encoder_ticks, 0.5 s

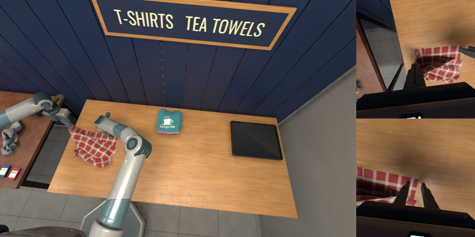R joints 96 14 -115 82 -84 64 -114, 678 -37 840, 7 3 -100, 0 -100 -3, 39. L joints 94 35 -91 83 -84 94 49, 676 230 971, -7 0 -100, 1 -100 0, 2. Torso joints 684. Base. Camera 278 -496 1970, 47 2 -88, 10 -99 4
3137,2208,734,2979,1097,2772,750,39,3117,2446,1008,2993,1092,3114,2601,2,684,0,0,2048

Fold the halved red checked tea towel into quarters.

3133,2205,733,2977,1092,2767,753,39,3116,2444,1008,2992,1092,3113,2601,0,684,0,0,2048
